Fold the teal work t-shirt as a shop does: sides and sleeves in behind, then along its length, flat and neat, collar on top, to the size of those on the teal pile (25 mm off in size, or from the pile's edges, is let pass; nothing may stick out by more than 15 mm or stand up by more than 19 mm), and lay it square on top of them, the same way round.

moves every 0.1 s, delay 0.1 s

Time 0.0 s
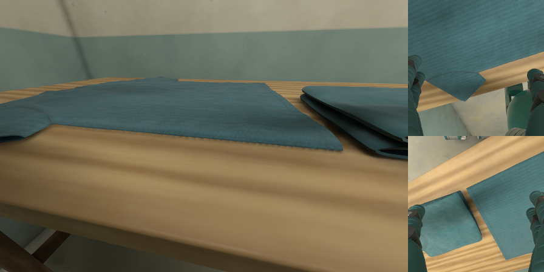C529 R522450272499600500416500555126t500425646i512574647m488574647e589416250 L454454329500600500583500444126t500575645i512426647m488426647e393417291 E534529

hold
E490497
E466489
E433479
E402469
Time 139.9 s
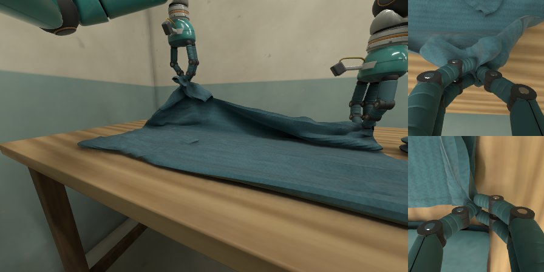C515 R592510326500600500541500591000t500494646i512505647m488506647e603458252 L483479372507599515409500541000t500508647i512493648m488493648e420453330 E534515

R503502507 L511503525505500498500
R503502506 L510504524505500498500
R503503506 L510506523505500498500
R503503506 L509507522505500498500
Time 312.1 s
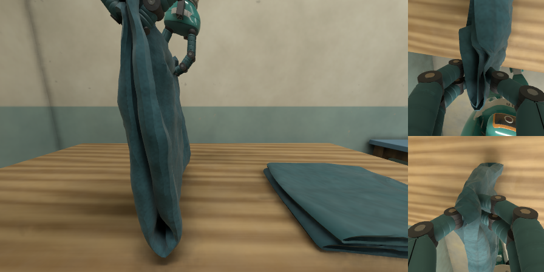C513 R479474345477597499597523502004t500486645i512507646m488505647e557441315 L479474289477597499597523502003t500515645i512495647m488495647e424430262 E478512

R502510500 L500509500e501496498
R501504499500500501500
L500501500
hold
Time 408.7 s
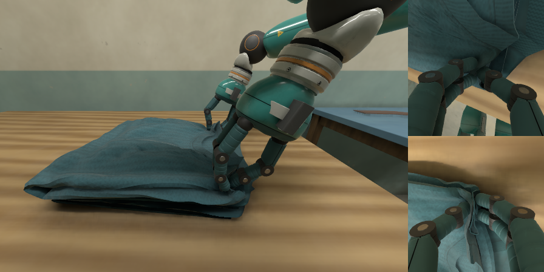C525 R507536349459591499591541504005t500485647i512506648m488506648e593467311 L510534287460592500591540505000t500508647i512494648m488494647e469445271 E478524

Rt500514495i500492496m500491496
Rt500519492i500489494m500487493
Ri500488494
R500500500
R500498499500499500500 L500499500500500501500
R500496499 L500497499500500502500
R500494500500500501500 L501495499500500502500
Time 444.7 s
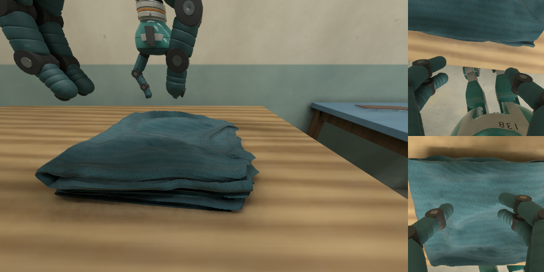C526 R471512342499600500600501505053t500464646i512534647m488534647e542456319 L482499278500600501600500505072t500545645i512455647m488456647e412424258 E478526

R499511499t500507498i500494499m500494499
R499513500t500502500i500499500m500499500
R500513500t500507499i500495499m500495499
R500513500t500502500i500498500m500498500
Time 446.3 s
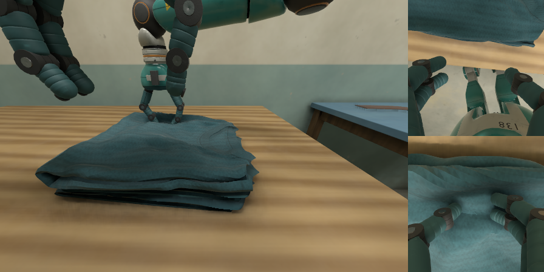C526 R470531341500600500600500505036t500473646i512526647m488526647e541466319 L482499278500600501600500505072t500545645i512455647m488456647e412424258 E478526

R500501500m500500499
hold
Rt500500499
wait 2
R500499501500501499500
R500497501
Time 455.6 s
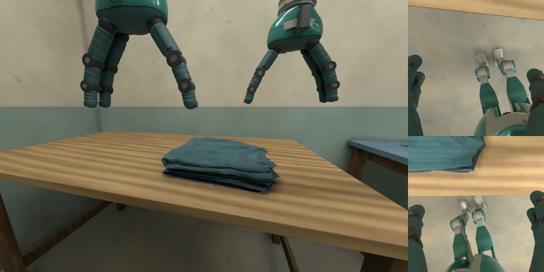C513 R541493320501600500598499481126t500425646i512574647m488574646e606448286 L477495296500600500598500480126t500575646i512426647m488426646e407430271 E492512

hold
hold
hold
hold
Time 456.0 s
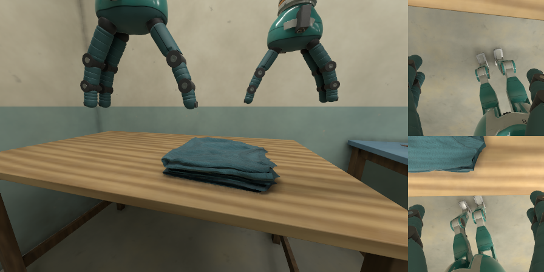C513 R541493320501600500598499481126t500425646i512574647m488574646e606448286 L477495296500600500598500480126t500575646i512426647m488426646e407430271 E492512

done
